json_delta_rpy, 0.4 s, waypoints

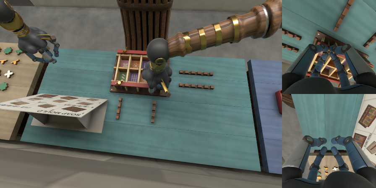R 426 -449 986, 1 0 -100, 71 -70 1, 28, tips 0 -24 178, 24 0 179, 0 24 179, -24 0 179. L 515 117 928, 0 0 -100, 95 -31 0, 12, tips 0 15 178, 16 0 178, 0 -17 178, -16 0 178. Base. Camera 804 115 1604, -32 -9 -94, -11 99 -6

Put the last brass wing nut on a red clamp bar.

{"right": {"position": {"x": 0.0, "y": -0.1, "z": -0.1}, "index": {"index_x": -0.2, "index_y": 0.0, "index_z": 0.3}, "middle": {"middle_x": 0.5, "middle_y": -0.3, "middle_z": -0.1}, "ring": {"ring_x": -0.1, "ring_y": 0.1, "ring_z": 0.0}}, "left": {"position": {"x": -0.2, "y": 0.1, "z": 0.1}, "grip": 0.10, "thumb": {"thumb_x": 0.0, "thumb_y": 3.9, "thumb_z": 0.1}, "index": {"index_x": 3.9, "index_y": -0.1, "index_z": 0.1}, "middle": {"middle_x": -0.4, "middle_y": -3.8, "middle_z": 0.1}, "ring": {"ring_x": -4.1, "ring_y": 0.5, "ring_z": 0.2}}, "base": {"forward": 0.0, "left": -0.1, "turn_left": 0.0}}
